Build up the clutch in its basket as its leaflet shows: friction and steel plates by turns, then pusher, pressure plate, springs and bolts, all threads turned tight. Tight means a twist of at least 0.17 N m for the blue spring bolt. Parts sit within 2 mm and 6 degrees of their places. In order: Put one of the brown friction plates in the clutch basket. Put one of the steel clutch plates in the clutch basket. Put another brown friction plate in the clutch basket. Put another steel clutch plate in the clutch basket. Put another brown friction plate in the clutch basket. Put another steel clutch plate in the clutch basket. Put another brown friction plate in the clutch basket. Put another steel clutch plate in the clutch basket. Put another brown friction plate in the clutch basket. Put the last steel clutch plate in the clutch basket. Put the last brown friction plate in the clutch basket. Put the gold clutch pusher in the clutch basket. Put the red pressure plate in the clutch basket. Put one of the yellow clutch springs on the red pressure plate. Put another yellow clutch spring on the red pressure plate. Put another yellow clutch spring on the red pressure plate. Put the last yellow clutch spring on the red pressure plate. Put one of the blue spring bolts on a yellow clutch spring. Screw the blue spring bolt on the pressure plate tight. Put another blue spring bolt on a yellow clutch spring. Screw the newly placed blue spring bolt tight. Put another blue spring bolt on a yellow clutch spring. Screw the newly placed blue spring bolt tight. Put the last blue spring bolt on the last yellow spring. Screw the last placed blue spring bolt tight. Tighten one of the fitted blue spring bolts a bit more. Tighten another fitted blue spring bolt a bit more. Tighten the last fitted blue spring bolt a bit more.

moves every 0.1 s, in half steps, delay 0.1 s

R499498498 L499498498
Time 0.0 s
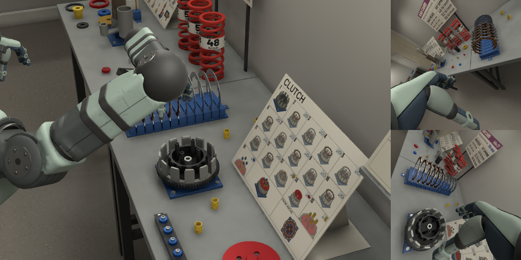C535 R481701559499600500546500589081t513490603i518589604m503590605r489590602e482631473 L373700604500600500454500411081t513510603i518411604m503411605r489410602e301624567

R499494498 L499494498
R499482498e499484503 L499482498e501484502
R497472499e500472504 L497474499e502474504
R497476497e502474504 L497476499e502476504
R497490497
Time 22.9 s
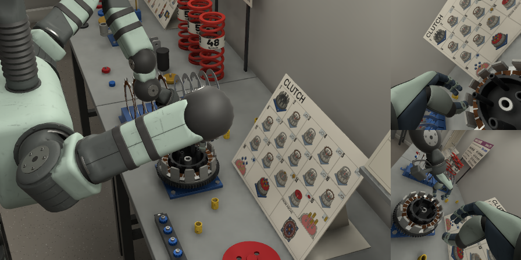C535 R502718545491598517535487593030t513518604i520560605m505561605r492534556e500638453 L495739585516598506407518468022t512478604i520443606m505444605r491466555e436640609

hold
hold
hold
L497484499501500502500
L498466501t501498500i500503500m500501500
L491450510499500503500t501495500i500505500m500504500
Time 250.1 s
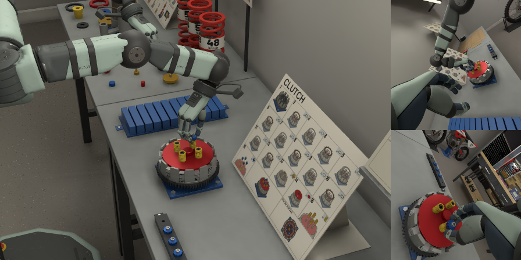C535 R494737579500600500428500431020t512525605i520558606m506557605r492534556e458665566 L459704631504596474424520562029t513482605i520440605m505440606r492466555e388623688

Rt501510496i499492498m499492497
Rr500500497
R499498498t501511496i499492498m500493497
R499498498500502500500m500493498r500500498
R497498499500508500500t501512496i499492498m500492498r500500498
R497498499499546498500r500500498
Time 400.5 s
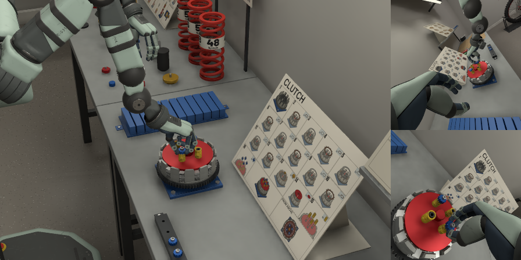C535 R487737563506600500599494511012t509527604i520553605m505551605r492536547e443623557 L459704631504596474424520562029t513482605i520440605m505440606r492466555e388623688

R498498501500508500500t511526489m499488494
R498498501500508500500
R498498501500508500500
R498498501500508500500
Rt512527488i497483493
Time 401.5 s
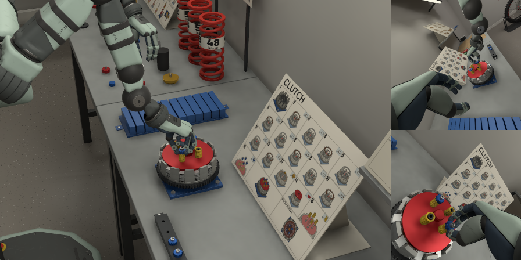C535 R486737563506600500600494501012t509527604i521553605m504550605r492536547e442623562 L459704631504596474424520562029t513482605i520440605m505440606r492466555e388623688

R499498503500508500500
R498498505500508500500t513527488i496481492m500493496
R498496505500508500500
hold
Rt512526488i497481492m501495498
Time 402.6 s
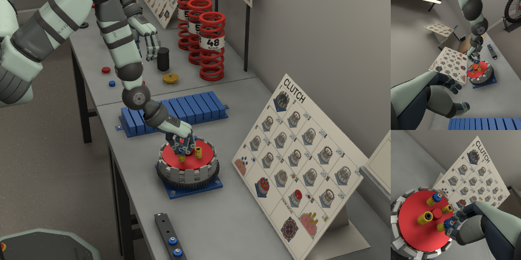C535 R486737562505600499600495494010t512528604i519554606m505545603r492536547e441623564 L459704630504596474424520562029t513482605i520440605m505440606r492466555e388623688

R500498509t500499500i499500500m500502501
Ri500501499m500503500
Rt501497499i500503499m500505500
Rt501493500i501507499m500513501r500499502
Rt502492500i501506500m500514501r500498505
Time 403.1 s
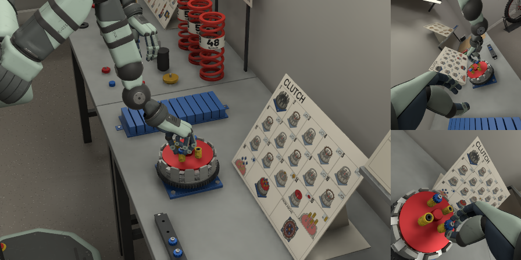C535 R486737563505600499600495494018t511524604i518558605m505550603r492536547e441623564 L459704630504596474424520562029t513482605i520440605m505440606r492466555e388623688

Rt501495500i501502500m500513501r500498506
R497494497500498500500t501499500i501498500m500504501
R496478491500484500500t500501501m500499501r500500504
R498464481501470502500i501500500m500501500
R495480452501466502500t501506500i500499500m500499500r500500501
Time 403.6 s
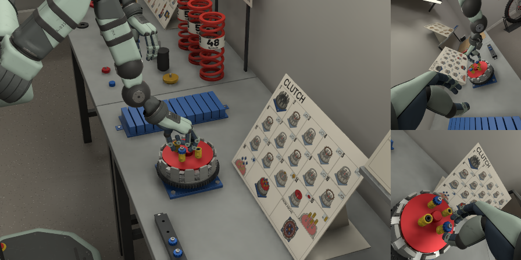C535 R486734563505600500600495503030t512518604i519560605m505561605r492534554e441621562 L459704631504596474424520562029t513482605i520440605m505440606r492466555e388623688

R493504424499466503500t500499500i500501500r500500501
R494518411499466503500
R493520407499464503500
R489520404499462503500
R490518406499462503500
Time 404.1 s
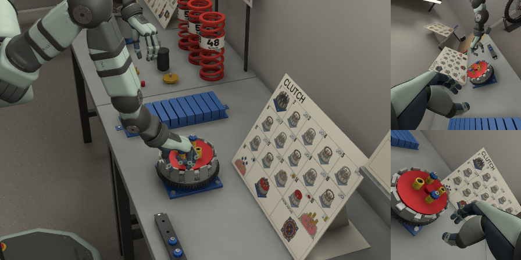C535 R485737538503600501592497538030t512518604i520561605m505561605r492534555e442623521 L459704630504596474424520562029t513482605i520440605m505440606r492466555e388623688

R493518407499464503500
R493520407499464503500
R493522407499462503500
R492522412498464501500
R492522425498468501500
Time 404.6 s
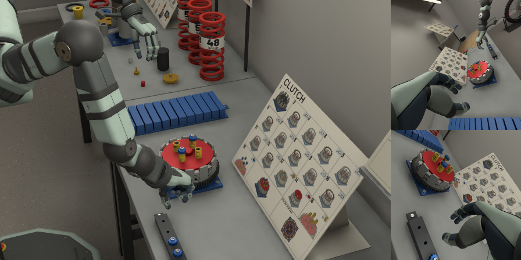C535 R484743512501600500573499568031t512518604i520561605m505561605r492534555e440634503 L459704630504596474424520562029t513482605i520440605m505440606r492466555e388623688

R492524440498474501500
R495526463500486500500
R498526481
R499514492
hold
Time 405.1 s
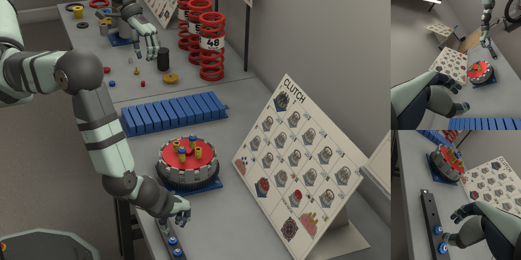C535 R483749502500600500564500577031t512518604i520561605m505561605r492534555e441643496 L459704630504596474424520562029t513482605i520440605m505440606r492466555e388623688

hold
hold
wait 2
R497498503
R498498505
R497498503
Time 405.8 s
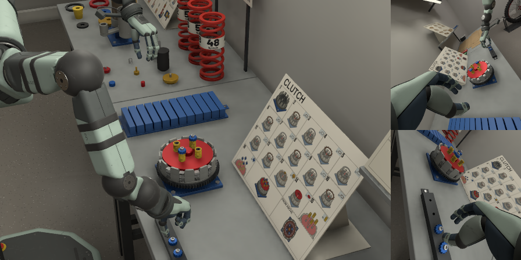C535 R483749503500600500564500576031t512518604i520561605m505561605r492534555e441643497 L459704630504596474424520562029t513482605i520440605m505440606r492466555e388623688

hold
hold
R496510502
R496522500
R496530500
R496532500
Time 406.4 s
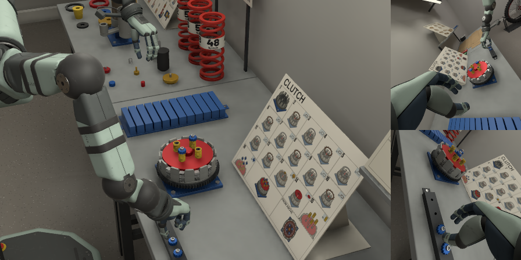C535 R483752503500600500564500576031t512518604i520561605m505561605r492534555e441645496 L459704631504596474424520562029t513482605i520440605m505440606r492466555e388623688

R496528502
R496522502t500502500i500499500m501499500
R498512501t500505500i500496500m501496500
R498504501
Rt500505500i500496500m500496500
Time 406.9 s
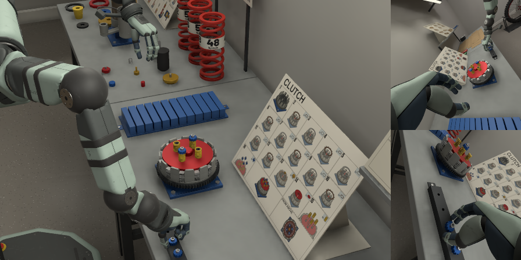C535 R483759503500600500564500576028t512520605i520560605m506560605r492534555e442651494 L459704630504596474424520562029t513482605i520440605m505440606r492466555e388623688

Rt500505500i500495500m500496500
Rm500496500
Rt501502500m500498500
Rt501506498m500498499r500500499
Rt501511497i500496499m499497499r500500498
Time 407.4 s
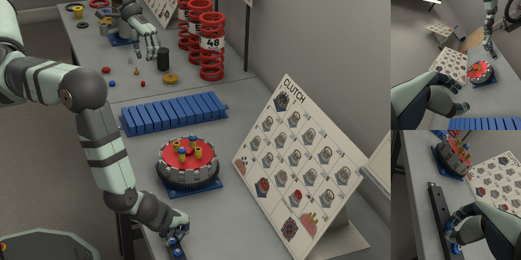C535 R482759503500600500564500576019t512523605i520555605m506554605r492534555e442651494 L458704630504596474424520562029t513482605i520440605m505440606r492466555e388623688

Rt501514496i499494498m499495498r500500497
hold
Ri499493498m500495498r500500498
Rr500500498
R498498501r500500498
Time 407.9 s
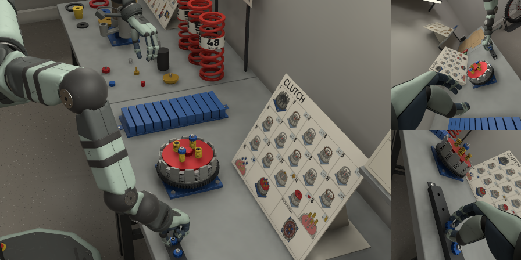C535 R482759503501600500564500576015t512526604i520554605m505553604r492534552e442651494 L459704630504596474424520562029t513482605i520440605m505440606r492466555e388623688

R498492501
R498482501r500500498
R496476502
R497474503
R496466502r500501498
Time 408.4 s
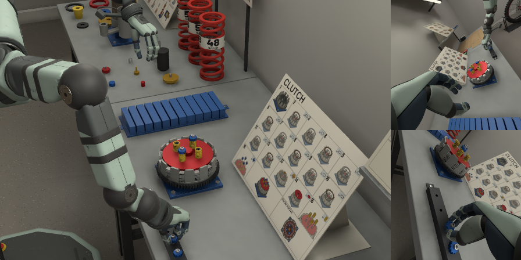C535 R482756503500600500564500576015t512526604i520554605m505553604r492534549e442648495 L459704630504596474424520562029t513482605i520440605m505440606r492466555e388623688

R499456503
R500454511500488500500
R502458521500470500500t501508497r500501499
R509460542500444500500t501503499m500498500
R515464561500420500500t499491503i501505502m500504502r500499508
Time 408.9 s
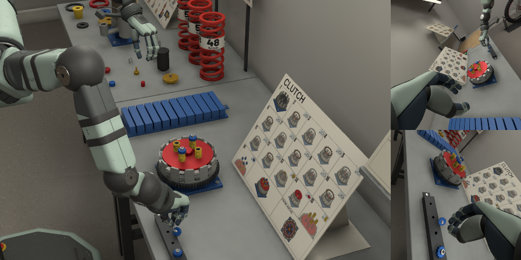C535 R483746505501600500556500583000t513537601i519548603m505549603r492535547e441640499 L458704630504596474424520562029t513482605i520440605m505440606r492466555e388623688

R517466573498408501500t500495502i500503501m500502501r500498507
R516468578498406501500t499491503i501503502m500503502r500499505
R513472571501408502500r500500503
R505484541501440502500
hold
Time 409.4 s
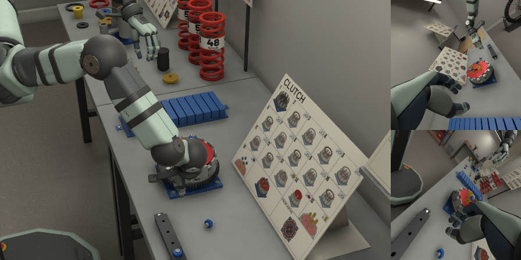C535 R487737524500600499474501597010t513529604i520552606m505552605r492534554e451643513 L459704631504596474424520562029t513482605i520440605m505440606r492466555e388623688

hold
R498500496506516504500
R505504496512534508500t500496500i500504500m500504500
R509510492518550512500t500492500i500507500m500507500
R510512487522562515500t500490500i500510500m500510500
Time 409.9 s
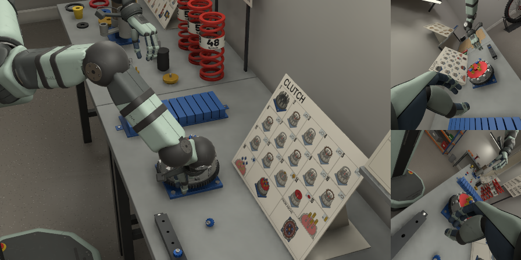C535 R488737525497600504478495597013t512527604i520552606m505552605r492534556e450646509 L458704631504596474424520562029t513482605i520440605m505440606r492466555e388623688

R509512485522568516500t500492500
R508512488524570516500
R509512490524570516500
R509512490524570516500
R506512489524568516500
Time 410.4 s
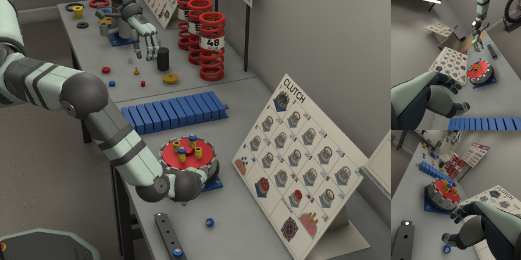C535 R491741522492595530542476587033t512517604i520562606m505562605r492534556e441654492 L459704630504596474424520562029t513482605i520440605m505440606r492466555e388623688

R504512489524568516500
R505512491522568516500
R503512492522568516500
R503510492524570516500
R503510492524570516500
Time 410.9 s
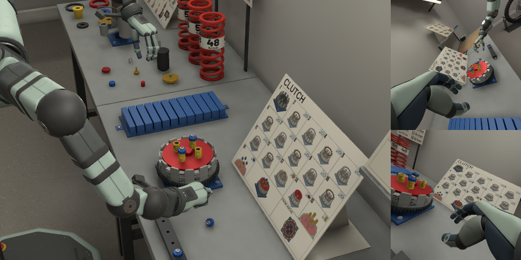C535 R494744520505585553589472535033t512516604i520562606m505562605r492534556e432657483 L459704630504596474424520562029t513482605i520440605m505440606r492466555e388623688

R501510493522568516500
R499510494522568516500
R500508496522568516500
R500508496522566515500e484514487
R502508495518554512500
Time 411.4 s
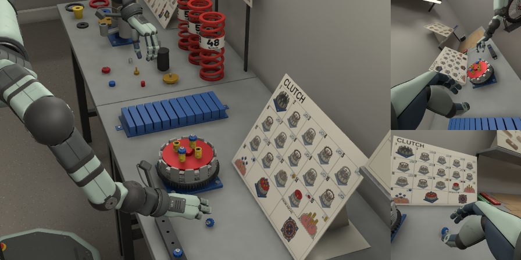C535 R496747518531574560593488466034t512516604i520562606m505562605r492534556e427658480 L459704630504596474424520562029t513482605i520440605m505440606r492466555e388623688

R505510496513540510500
R508520494507522506500
R509528492
R505518491
hold
